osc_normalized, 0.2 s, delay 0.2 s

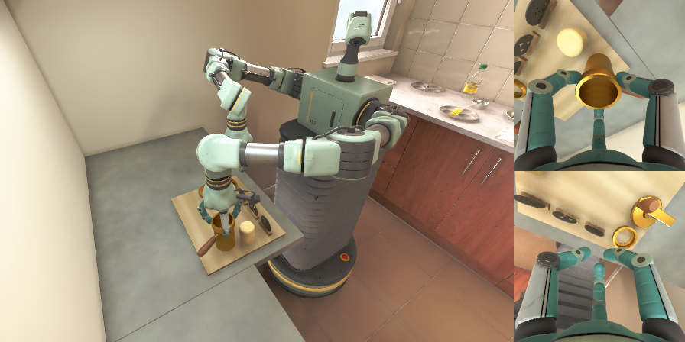R 458 -17 168, -1 0 -100, -10 -100 0, 20, tips 0 -23 145, 14 8 144, -14 8 144. L 606 160 137, 0 -1 -100, 28 96 -1, 58, tips 0 36 145, 32 -19 146, -32 -20 146. Base. Camera 770 580 668, -43 -66 -61, -85 53 2

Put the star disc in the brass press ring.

[0.002, 0.143, -0.071, 0.004, -0.001, 0.644, 0.62, 0.000, -0.068, 0.035, 0.106, 0.063, 0.053, -0.106, 0.063, 0.053, 0.015, 0.337, -0.008, -0.003, -0.001, 0.295, 0.39, 0.000, 0.000, 0.000, 0.000, 0.000, 0.000, 0.000, 0.000, 0.000, 0.000, 0.000, 0.000]
